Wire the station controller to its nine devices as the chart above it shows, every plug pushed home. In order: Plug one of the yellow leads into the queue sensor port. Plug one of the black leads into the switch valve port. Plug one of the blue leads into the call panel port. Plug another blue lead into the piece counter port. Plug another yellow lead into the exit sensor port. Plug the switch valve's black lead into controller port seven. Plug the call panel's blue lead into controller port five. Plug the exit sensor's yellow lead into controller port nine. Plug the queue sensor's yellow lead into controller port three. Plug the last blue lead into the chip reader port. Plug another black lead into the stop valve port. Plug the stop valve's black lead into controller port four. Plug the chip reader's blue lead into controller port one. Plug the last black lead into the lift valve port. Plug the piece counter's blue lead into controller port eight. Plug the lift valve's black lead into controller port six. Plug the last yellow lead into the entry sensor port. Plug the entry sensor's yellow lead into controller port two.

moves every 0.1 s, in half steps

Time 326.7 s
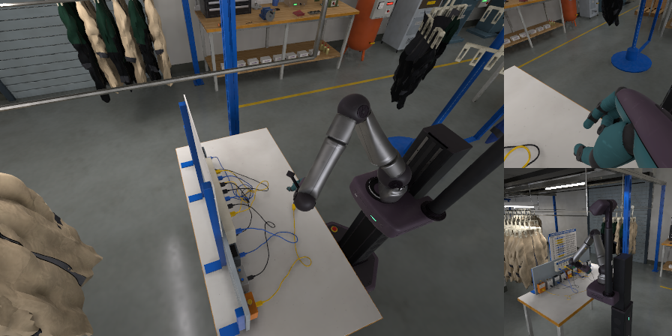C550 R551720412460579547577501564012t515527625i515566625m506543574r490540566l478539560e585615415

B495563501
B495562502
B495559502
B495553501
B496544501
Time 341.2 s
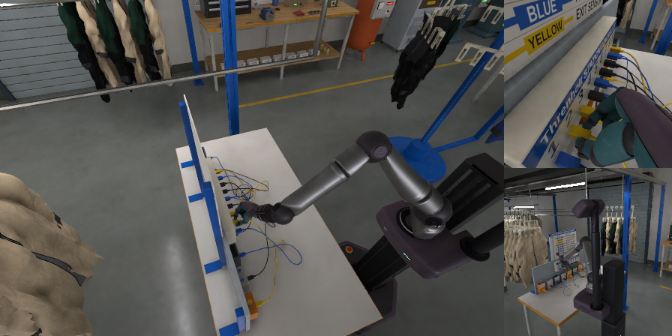C550 R488718369449583479462500593001t517536624i516560625m507545563r490543556l478542551e594626383

hold
hold
R501496497t502517494i503482494
R499496498t499500500i500499500
Rt500498500i500502500
R504494499500498500500t501496500i500503500
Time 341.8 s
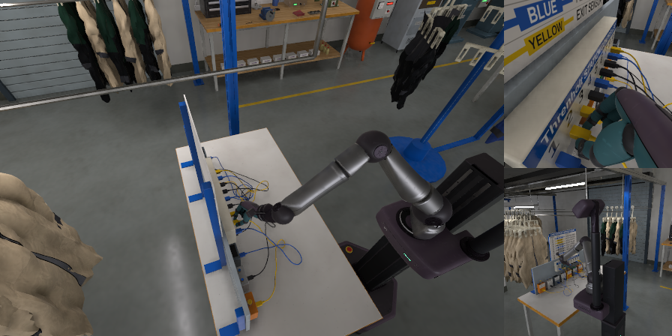C550 R488718369449583479462500592004t516534624i515563626m507545563r490543556l478542551e594626383

R523472505500494500500t501490499i500508499m500500502r500499502l500499501
R548448515499488503500t500490500i500508499m500500504r500499504l501498505e553452526
R587430525499476503500t499494500m500499504l500499503
R620430528498462505500i500500501m500499508r500499506l500499505
R648448529498450505500t499500500m500499507l500499504
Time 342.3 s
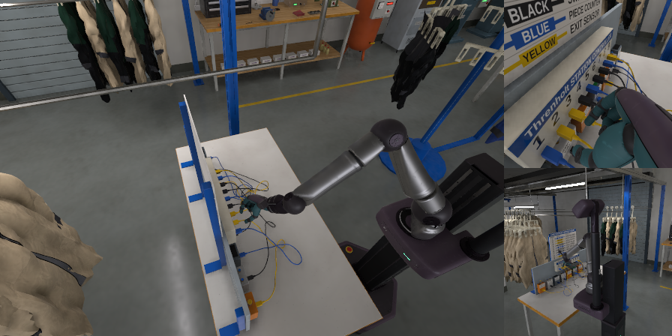C550 R498708371450582473452500588017t516525624i515571625m507544569r490541561l478540555e607616388

R663472524496444506500i500497500r500499505e647426546
R668500520495444504500r500500502l501499502
R664518515494448502500m500500501r500500502e626484590
R658530509494456502500e616504596
R648536506496464501500l500500501e608520598
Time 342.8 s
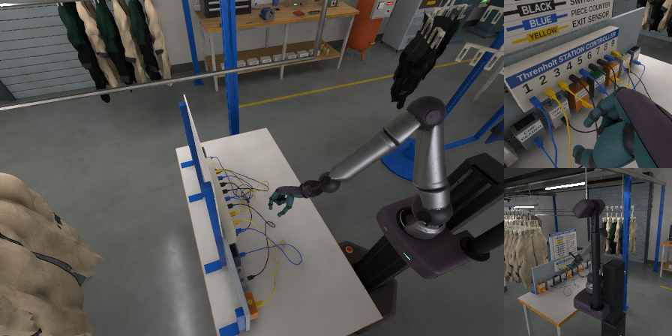C550 R529707375460580455425499566016t515525624i515568625m507543574r490540566l479539559e633607401

R630534502496476501500e591526587
R604528500e573526570
R570520499e549520544
hold
hold
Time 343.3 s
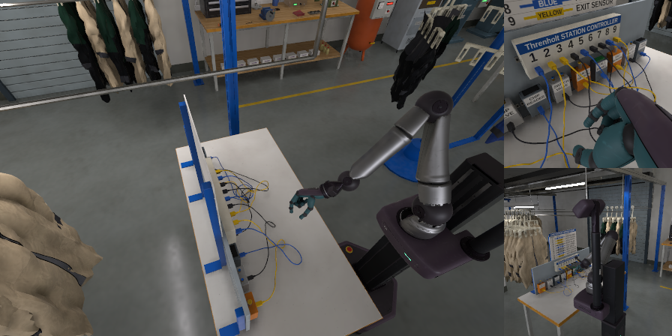C550 R548712375464579450419500558016t515525624i515568625m507543574r490540566l479539560e646611413

hold
hold
hold
hold
R502500499
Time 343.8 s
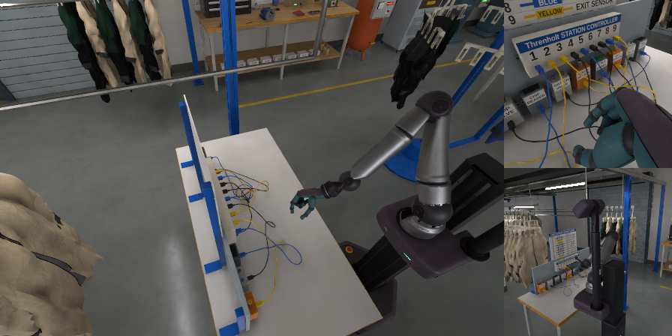C550 R549713375464579450419500558016t515525624i515568625m507543574r490540566l479539560e647611413

hold
R503500501
hold
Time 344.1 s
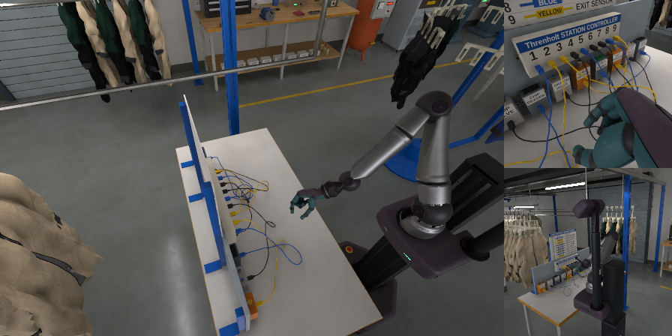C550 R549713375464579450419500558016t515525624i515568625m507543574r490540566l479539560e647611414

hold
hold
hold
hold
hold
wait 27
done
